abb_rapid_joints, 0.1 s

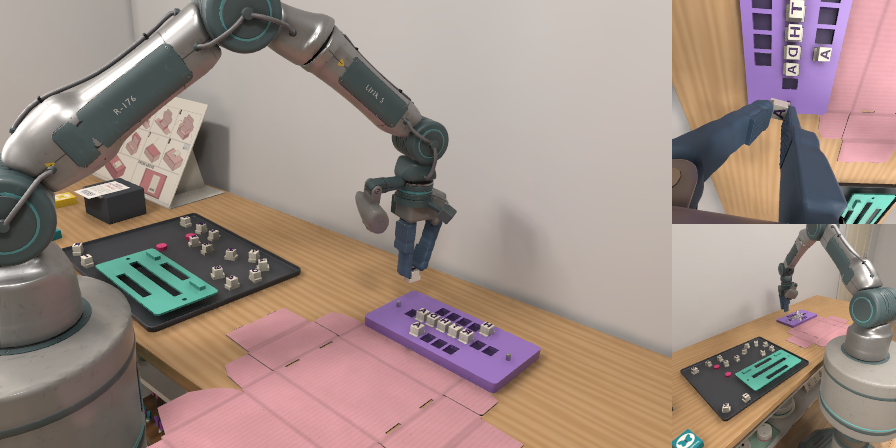R joints 12 47 82 0 52 -97, 653 -129 860, -2 1 -100, -100 9 2, 16. Torso joints 145. Base. Camera -66 -869 1371, 55 74 -38, 81 -59 2
MoveAbsJ [11.8,47.2,82.2,0.4,51.9,-96.9], vmax, fine, tool0;
g_MoveTo 15.7;
Set_torso [145.0];
Set_base [0.0,0.0,0.0];

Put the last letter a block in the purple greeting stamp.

MoveAbsJ [16.2,51.7,73.7,-0.3,55.3,-107.6], vmax, fine, tool0;
g_MoveTo 0.2;
